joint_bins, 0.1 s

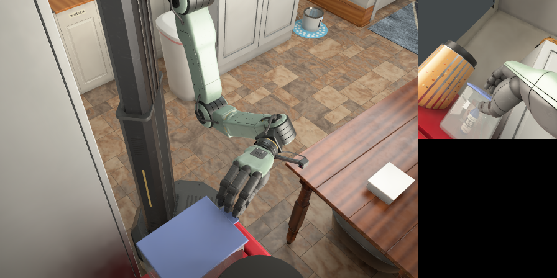R joints 47 9 116 -80 -73 55, 257 -532 151, -37 -73 -57, -26 -51 82, 36, tips 19 28 148, 27 84 150, 5 84 150, -16 84 145. Torso joints 822. Camera 241 -1021 948, -7 66 -75, 99 11 0

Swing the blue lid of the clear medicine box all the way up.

131 128 128 130 130 127 82 128 128 128 128 128 128 128 128 128 128 128 128 128
